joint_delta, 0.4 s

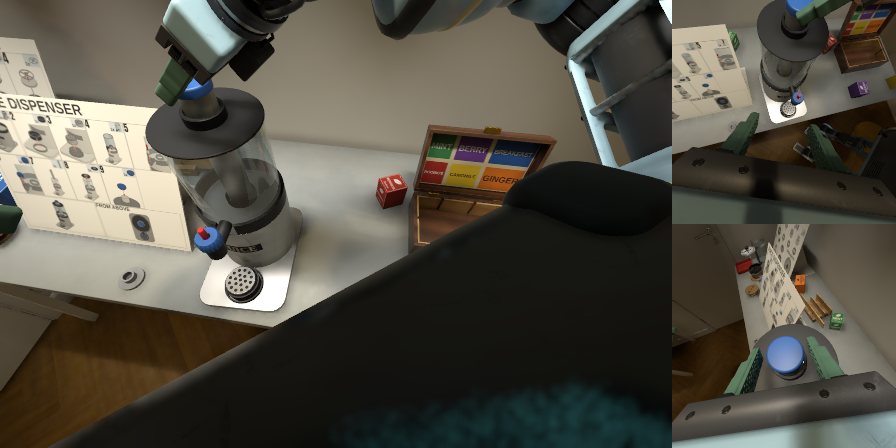R joints 127 38 -83 116 -104 60 44, 517 -33 380, 56 52 -64, 68 -73 0, 62. L joints 125 57 -70 124 -71 78 9, 410 154 382, 25 -48 -84, -89 -46 0, 68. Torso joints 443. Base. Camera 155 -34 543, 49 -27 -83, -48 -88 0

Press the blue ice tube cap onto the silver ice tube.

R526501500490533504489500 L498500499501499499500500 B500500500
